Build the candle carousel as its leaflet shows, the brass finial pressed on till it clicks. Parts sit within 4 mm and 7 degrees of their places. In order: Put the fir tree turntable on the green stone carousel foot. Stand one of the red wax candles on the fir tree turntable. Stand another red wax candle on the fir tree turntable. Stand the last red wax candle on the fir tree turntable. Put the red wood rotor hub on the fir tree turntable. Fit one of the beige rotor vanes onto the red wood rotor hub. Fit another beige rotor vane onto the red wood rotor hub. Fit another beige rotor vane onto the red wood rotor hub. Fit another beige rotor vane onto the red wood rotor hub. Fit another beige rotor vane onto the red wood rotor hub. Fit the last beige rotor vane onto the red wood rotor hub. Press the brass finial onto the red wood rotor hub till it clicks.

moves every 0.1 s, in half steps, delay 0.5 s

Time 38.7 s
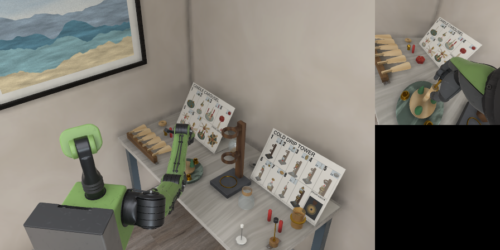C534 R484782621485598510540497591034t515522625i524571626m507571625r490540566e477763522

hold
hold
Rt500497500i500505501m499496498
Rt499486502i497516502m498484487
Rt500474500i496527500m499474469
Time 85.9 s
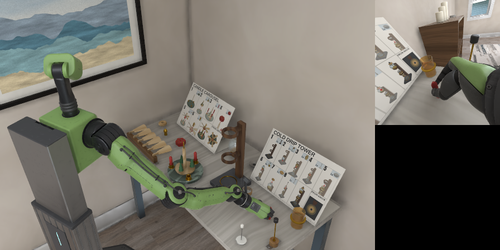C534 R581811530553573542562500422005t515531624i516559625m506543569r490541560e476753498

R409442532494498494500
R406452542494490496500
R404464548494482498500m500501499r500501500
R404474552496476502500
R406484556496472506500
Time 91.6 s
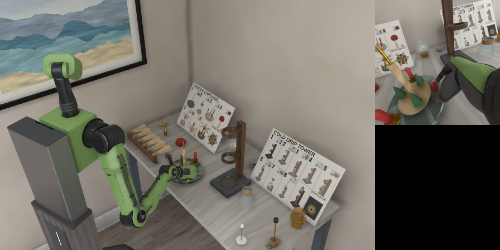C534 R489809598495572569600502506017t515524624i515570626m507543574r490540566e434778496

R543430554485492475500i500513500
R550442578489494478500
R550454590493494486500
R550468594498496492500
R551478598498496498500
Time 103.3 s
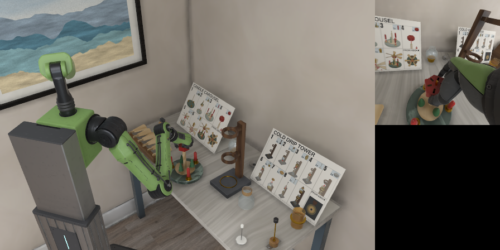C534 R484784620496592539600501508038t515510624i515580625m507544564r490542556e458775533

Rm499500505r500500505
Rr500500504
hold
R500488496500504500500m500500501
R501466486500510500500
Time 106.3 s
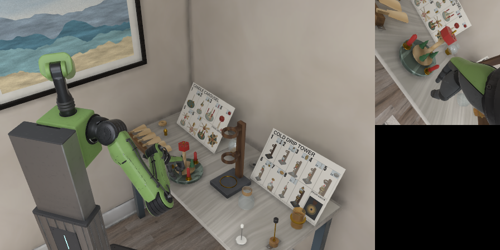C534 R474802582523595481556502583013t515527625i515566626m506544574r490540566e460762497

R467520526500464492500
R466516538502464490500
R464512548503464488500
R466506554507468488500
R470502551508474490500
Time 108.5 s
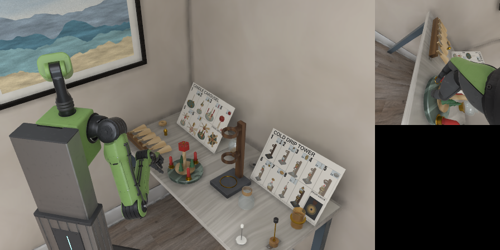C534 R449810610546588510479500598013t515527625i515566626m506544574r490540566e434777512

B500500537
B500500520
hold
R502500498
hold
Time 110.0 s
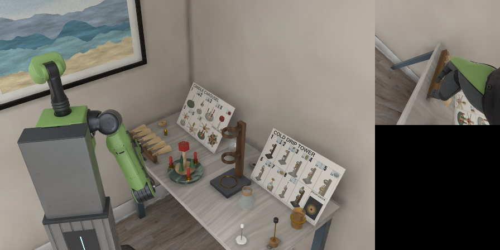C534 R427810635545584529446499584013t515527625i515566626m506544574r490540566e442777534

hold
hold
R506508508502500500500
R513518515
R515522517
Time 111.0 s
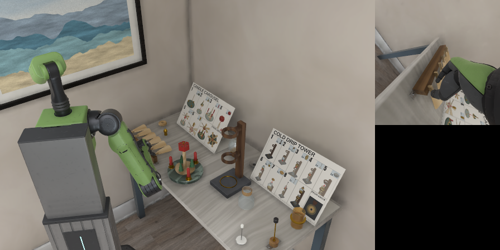C534 R437814648552576539440499580013t515527625i515566626m506544574r490540566e447776541

Rt500503500i500494500
Rt500500499i501493499
Rt500505499i501496499
Rt501511497i502492497m500500498r500500498
Rt501517495i502488495m500500497r500500497
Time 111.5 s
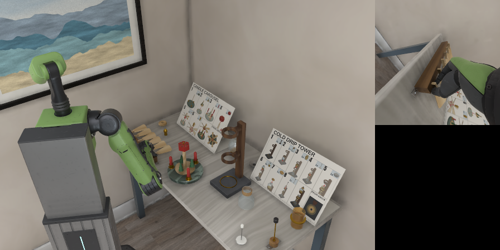C534 R439818650553576538442500581002t515534625i516558626m506544574r490540566e447777542

Rt501517494i502487494m500500497
Rt501514495i501489495m500500497r500500497
Rt501509497i501493497m500500497r500500497
R498498500t501507498i501495498m500500497
R498488500m500500497r500500497
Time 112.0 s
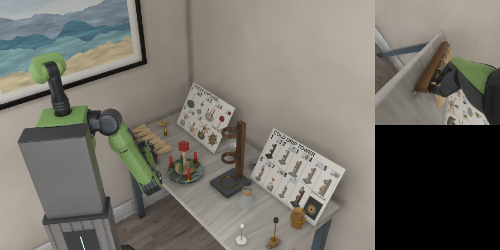C534 R439818650553576538442500581000t515536625i517554626m506544573r490540565e447777542

R498478502500502500500m500500497r500501498
R500472502i501494498m500500497r500501498
R500470500500502500500
R500468500500502500500
R498462504500504500500
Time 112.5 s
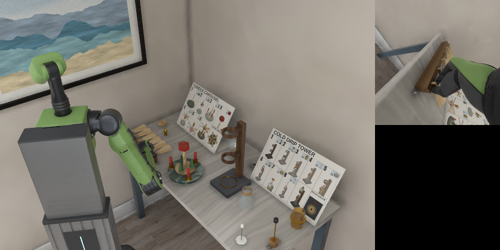C534 R439817650553576538442500581000t515536625i516555625m506544568r490540560e447776542

R495446514502504500500
R491430524504506500500
R488416539504508498500
R486408547504508498500
R484404553502508496500
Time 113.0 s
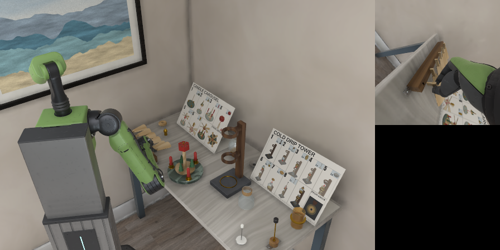C534 R439809650554576537444499583000t515536624i516555625m506544566r490541559e450775544

R482404553500506496500
R482408551498504496500
R482414545498500496500
R486428535500498496500
R491446522
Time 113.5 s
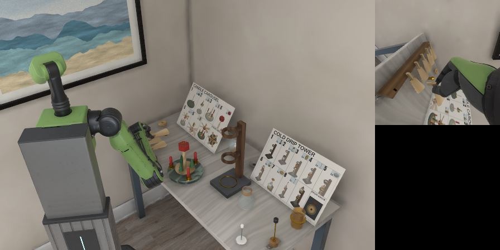C534 R436787660557574536449498586000t515536624i516555625m506544566r490541558e445778560

R497472512
R500490504
hold
hold
hold
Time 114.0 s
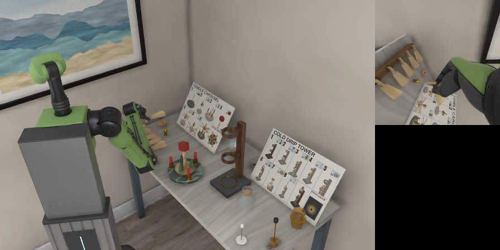C534 R432766670560572535450500586000t515536624i516555625m506544566r490541558e436778583

B500500491
Rt503507498r500501499 B500500475
B500500456
R502500498 B500500443
R502500498 B500500435
B500500432
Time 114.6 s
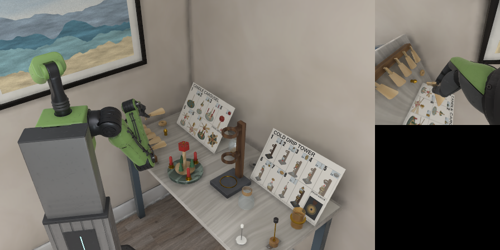C534 R432765671560572535450500586000t515536624i516555625m506544566r490541558e436777584

Rt500507498 B500500435
B500500444
B500500459
B500500476
B496500491
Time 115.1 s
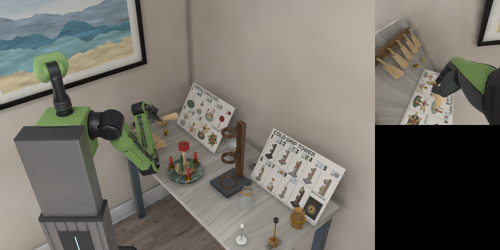C534 R456765657565572523467500594000t517536625i516555625m506544566r490542558e444777569

R498500502 B485500495
B469500491
B457500486
B455501485
B463500486
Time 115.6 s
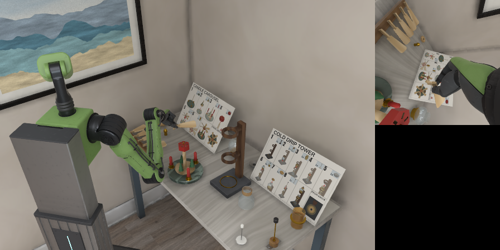C534 R474765642568572513482500598000t516536625i516555625m506544566r490542558e448777559

B479500493
hold
hold
hold
hold
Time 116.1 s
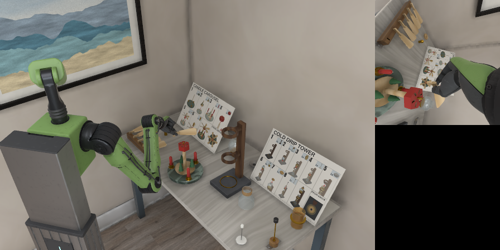C534 R473765619569572510486499599000t516536625i516555625m506544566r490542558e444777537

R502496496
R518498503502504498500
R538500508506508498500
R557500511508514500500
R567502513508516500500
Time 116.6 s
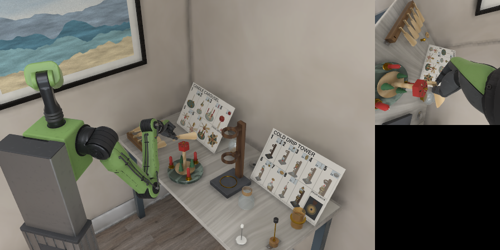C534 R473766617569572510486500599000t516536625i516555625m506544566r490542558e444777535

R555512516506512500500
R537528514504506500500t500508498i501493498
R518536509t500507498i501494498m500500499
R506536502502498500500
R500524498i501493498
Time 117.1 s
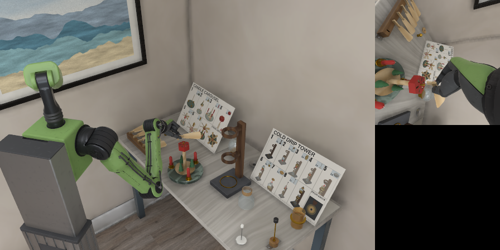C534 R482765619570571507494496600000t516536625i516555625m506544566r490542558e451774534

hold
hold
hold
R500502504498498498500
R502506506494496496500
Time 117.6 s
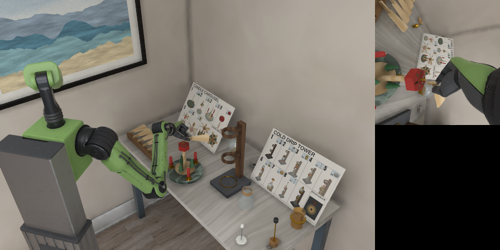C534 R489773621570571507497493600000t515537625i516555625m506544565r490542558e452774530

R502508506494496496500
R502510504496498498500
R500508502498498498500
R500508500
hold
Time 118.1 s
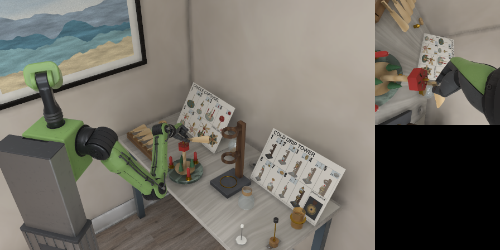C534 R489774621570571507496494600000t515537625i516555626m506544565r490542558e452774531

hold
hold
R500508498504500500500
R498516496508498500500
R498518496
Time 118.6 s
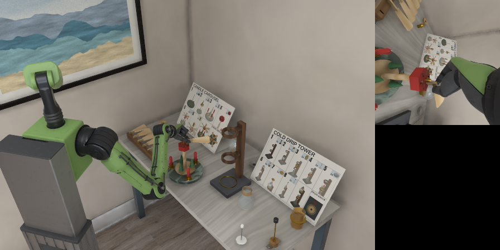C534 R490776622571570507493497600000t515537625i516555626m506544565r490542558e451774531

R500516498
R500510502500500500500
Rt501505498i501495498
R498500500t501502500i500498500
Rt501499500i500501500
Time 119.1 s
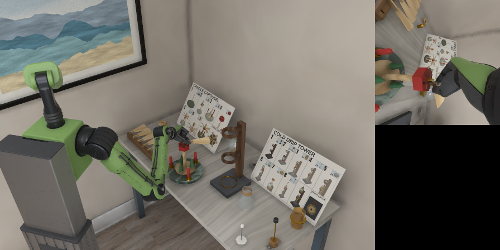C534 R490778621571570510493494600000t515537625i516555626m506544565r490542558e451775527

Rt501498500i500502500
Rt501496500i500503500
Rt501495500i500505500
R500500500t501490500i499511499m500499503r500499504
Rt501490500i499511499m500498504r500499505
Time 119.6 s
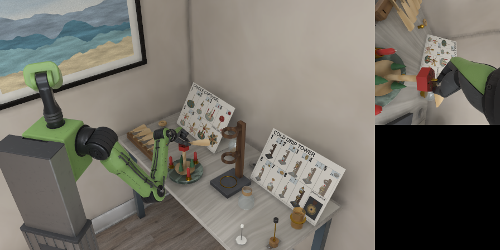C534 R490779621571570510492494599000t514536625i516556626m506544565r490542558e451775527

Rt501491500m500499507r500499506
Ri499501500r500499505
Rm500501504
Rt500501500m500500502
R500496502t500503500m500500502r500500501
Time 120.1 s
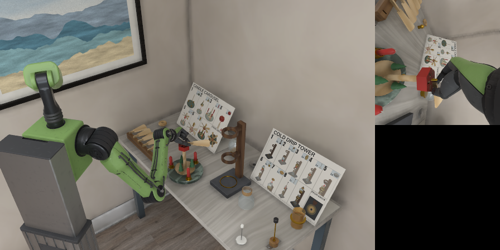C534 R490779621571570510492494600009t515529624i516563625m506544566r490541559e451775527

R502482510492502500500t500504500i500499500m500501502
R505468520486502499500
R510474538490500498500t500502500
R514492549496498500500
R516504553500496500500
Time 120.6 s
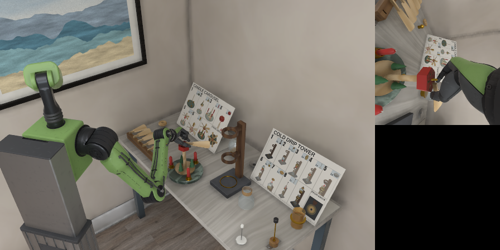C534 R490779621571570510492494600017t515523624i515567625m507543573r490540565e451775527

R518510549
R521518525
R522524495500504500500
R521518471500506500500
R518506459502508500500
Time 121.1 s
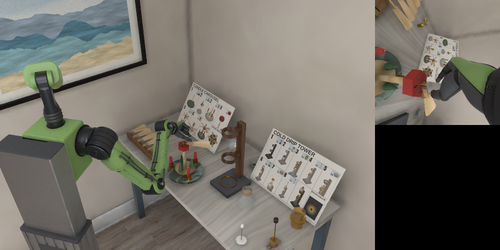C534 R492775630571570505492501600014t515527624i515567625m507544574r490540566e449773542

R512500453500508500500
R504500454500508500500
R496498454500506500500
R490500454500504500500
R486500461
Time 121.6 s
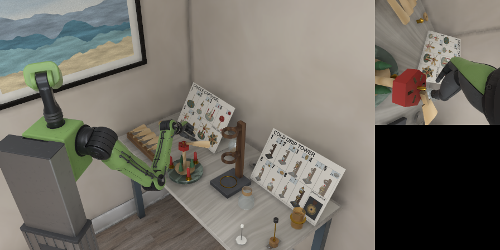C534 R498779631571570504494500600014t516527624i515567625m507544574r490540566e452772539

R487500471
R491500484
hold
hold
hold
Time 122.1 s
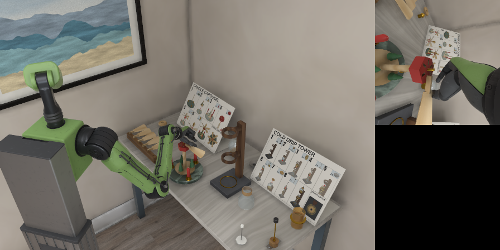C534 R497779619572570500500500600014t515527624i515567625m507544574r490540566e455773528

hold
hold
hold
hold
R502484502500502500500
R504466506500504500500
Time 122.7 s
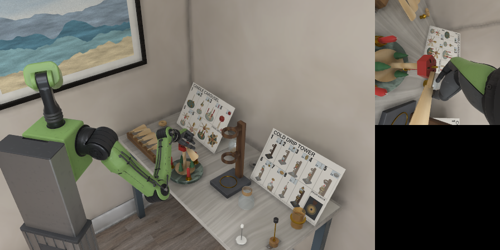C534 R496779616572570500500500600014t515527624i515567625m507544574r490540566e455773526

R500456508500506500500
R490456510
R477458519500498502500
R465464526500494504500
R465474526500492504500
R471482521500492502500
R485490513
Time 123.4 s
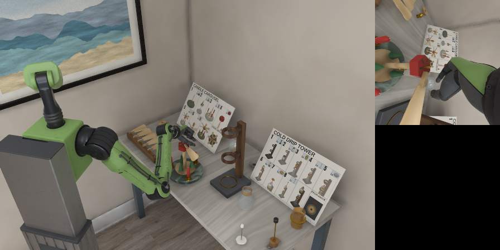C534 R496773617571570498503500600014t515527624i515567625m507544574r490540566e456771531

R494496504
hold
hold
B500500501
B500500510
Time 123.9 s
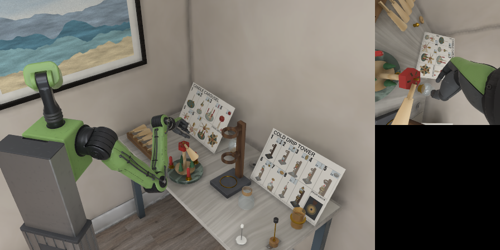C534 R488765623570572502497500600014t515527624i515567625m507544574r490540566e452772540

B500500528
R498500502 B500500546
R496500504498500500500 B500500558
B500500561
B500500555
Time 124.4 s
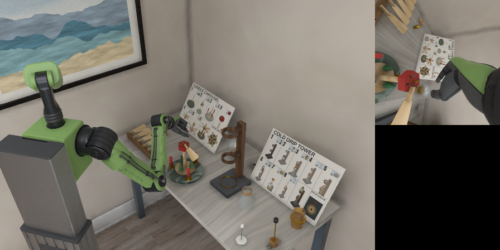C534 R487765624570572503496500600014t515527624i515567625m507544574r490540566e451772541

B500500542
B500500523
R502500500
R504500498
R502500498
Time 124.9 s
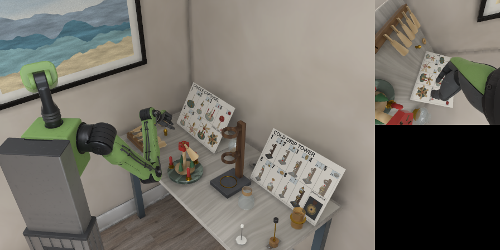C534 R463765646568572516477501597014t515527624i515567625m507544574r490540566e444772558

hold
hold
R486520503500494502500
R470542507502490502500
R456564508504484504500
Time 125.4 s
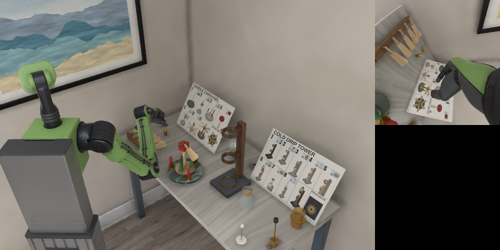C534 R459765649567572518473501596014t515527624i515567625m507544574r490540566e443772561

R446578508506480504500
R438588507506478502500
R434592507504476500500
R428592509500476498500
R427588513498476498500
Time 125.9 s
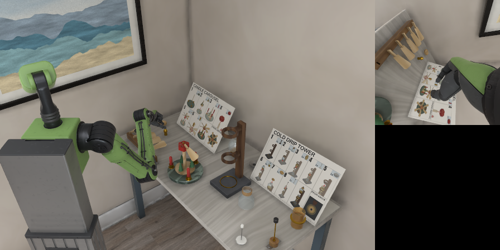C534 R453773651565572524467499594014t515527624i515567625m507544574r490540566e438775557

R429582515498480498500
R435578515496482498500
R453566514496488498500
R471550513498492500500
R486528509
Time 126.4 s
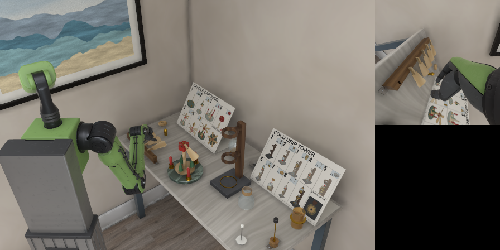C534 R436796654558572538448497585014t515527624i515567625m507544574r490540566e423783547

hold
hold
hold
hold
hold
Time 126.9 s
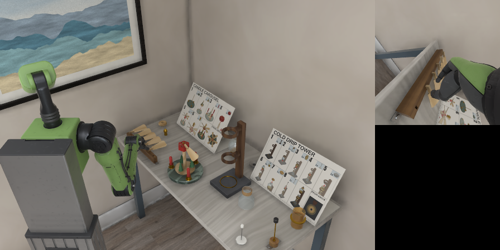C534 R426812657555572542440500580014t515527624i515567625m507544574r490540566e413784547

R506510508500500498500
R513518513
R519522515502502498500
R519520515t499504500i500497500
R515518513500502500500i500496500
R512514509t499505500i500496500
R508510504500502500500t500504500i500496500
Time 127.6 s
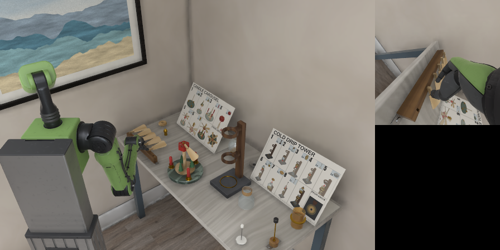C534 R426813658556572542440500580014t515527624i515567625m507544574r490540566e414783549

Rt500504500i500496500
Rt500504500i500496500
R498500500t500504500i500495500
Rt501505500i501495500
Rt501500500i501495500
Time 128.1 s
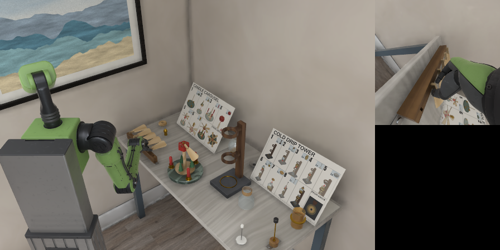C534 R431818662557571541441500581007t515531624i515563625m507544574r490540566e416783551

Ri501495500
Ri500495500
Rt500505499i500497499
Rt501511497i501493497m500500498r500500498
Rt501516495i502488494m500500497r500500497
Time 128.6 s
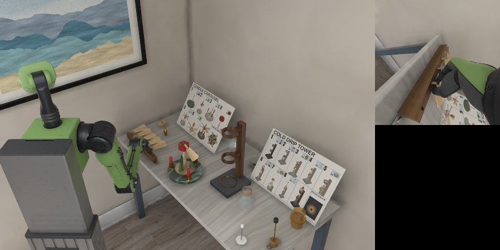C534 R431818662557571541441500581001t515535625i516557626m507544574r490540566e416783551

Rt501513496i501492496m500500497
Rt501509497i501496497m500500497r500500497
Rt501508498i501495498m500500497r500500497
Rt501509498i501493498m500500497
Rt502510497i502491497m500500497r500500497
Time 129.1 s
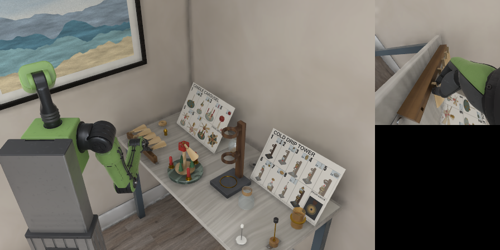C534 R430818662557571541441500581000t515535625i516553626m507544573r490540565e416783551

Rt502511497i502489496m500500497
R500498500t502514496i502487495m500500497r500501497
R500490500t502515495i502486494m500500497
R498478500t501513496i502489496m500500497r500501498
R498470502t501508497i501493497r500501498
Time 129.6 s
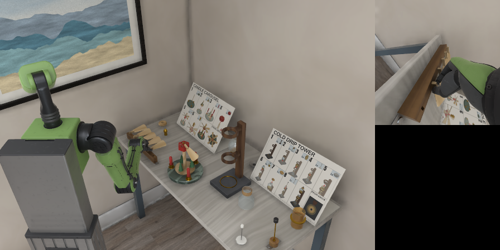C534 R431818662557571541441500581000t515536625i516555626m507544568r490540560e416783551

R500470500t501506498i501494498r500501499
R504466498500502500500m500500501r500501500
R512460495r500500501
R530450489500506498500
R549444480500510498500
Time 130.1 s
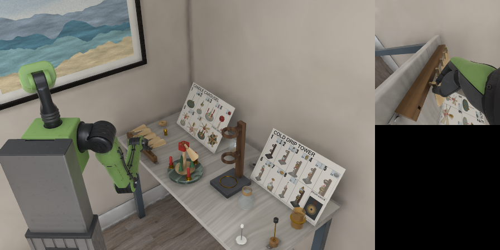C534 R430814662557571541441500581000t514537625i516555626m507544564r490542557e416783551

R567438469500514496500
R578436462500518496500
R582434456500520496500t501507498i501492497r500500501
R580434454502522496500t502509498i502491497r500501500
R578432452502524496500t502510497i502489496m500501499r500501499
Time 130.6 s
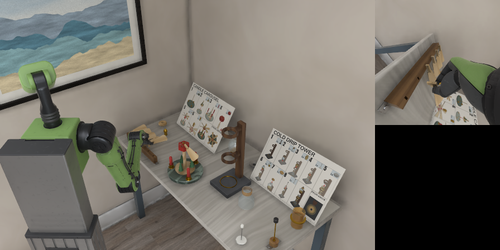C534 R436803659559571538445501584000t515536624i516555626m507544565r490542557e421782551

R576428450504526498500t502512496
R574428449504528498500t502513496i502487495m500501498
R572430445504530498500t502514495i502486494
R569432443504534498500
R569438441504536498500
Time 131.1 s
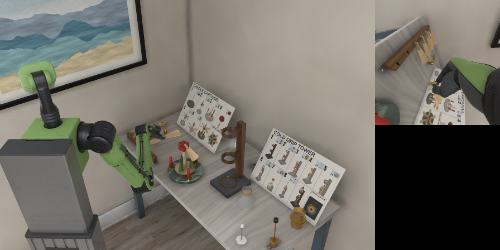C534 R457785647568568527461501592000t515537625i517555626m507544565r490543557e441778546

R571452441502538498500
R572472445498538498500
R562502457496528496500
R551528470494516496500
R529544483496502498500t502512496i502488496r500500499
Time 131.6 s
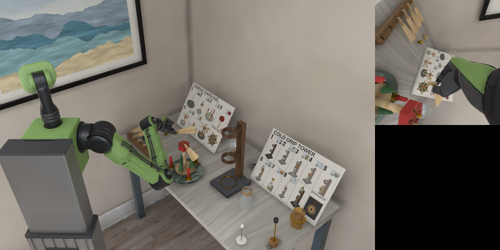C534 R475768632574567510489497599000t515537624i516554625m507545563r490543556e463765540

R512544495498490498500t501507498i501493498
R500528500t501506498i501494498m500499501r500500501
R498510500500496500500
Rm500499502r500499502
hold
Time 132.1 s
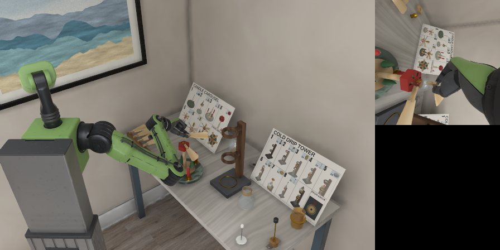C534 R489770622576565493509500600000t515537624i516555625m507545563r490543556e473755533

hold
hold
hold
R498500502
hold
hold
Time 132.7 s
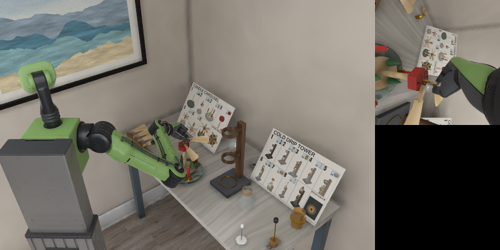C534 R489773622576565497504500600000t515536624i516555625m507544565r490542558e474754531

hold
R502502496504500502500
R506506494508502504500
R508508494510502504500
R506508494508500504500
R502508496506498502500
R500510500502496502500
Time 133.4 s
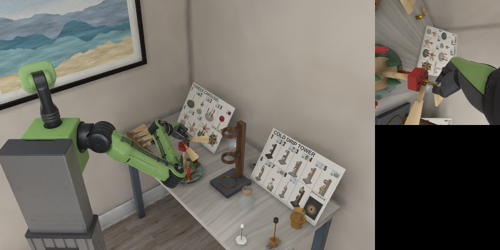C534 R489773622576565497504500600000t515536624i516555625m507544565r490542558e474754530

hold
hold
hold
R498508498500496500500
R496514498500492500500
